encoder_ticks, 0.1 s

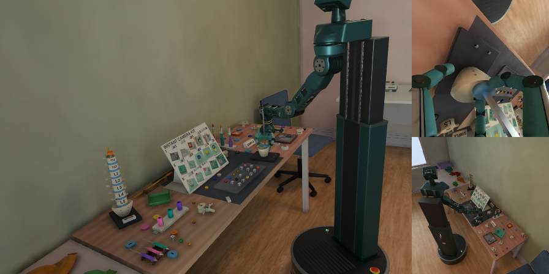R joints 80 36 50 -9 -83 -122, 198 -438 74, 35 37 -86, 65 57 51, 62, tips 0 -63 152, 22 13 136, -25 14 136. Torso joints 719. Base. Camera 1046 1223 841, -25 -91 -33, -94 31 -12
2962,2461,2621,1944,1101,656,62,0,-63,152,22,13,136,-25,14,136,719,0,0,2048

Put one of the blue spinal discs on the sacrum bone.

2962,2459,2620,1945,1104,656,47,0,-64,152,20,11,134,-20,12,134,720,0,0,2048
